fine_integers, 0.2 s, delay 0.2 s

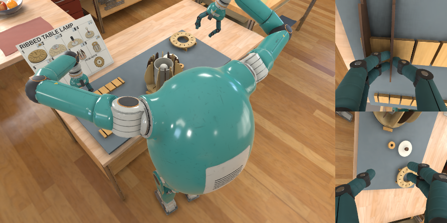R 428 -334 296, 26 22 -94, 81 48 33, 59, tips 0 -39 146, 12 38 147, -12 37 147. L 487 331 52, -18 2 -98, 26 -96 -7, 0, tips 0 9 146, 12 -8 147, -12 -8 147. Base. Camera -346 323 953, 50 -30 -81, -48 -88 2
42847,-33367,29608,14707,26001,4941,5940,0,-3884,14582,1151,3785,14701,-1151,3746,14666,48727,33122,5247,-30546,-4099,2803,39,0,946,14617,1151,-822,14718,-1152,-785,14714,0,0,0

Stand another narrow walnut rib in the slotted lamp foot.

42847,-33362,29626,14705,26000,4944,5980,0,-3907,14582,1151,3813,14702,-1152,3776,14667,48105,31552,11425,-32211,-3375,787,39,0,-511,13918,1151,325,14224,-1152,103,14250,9,1,-1
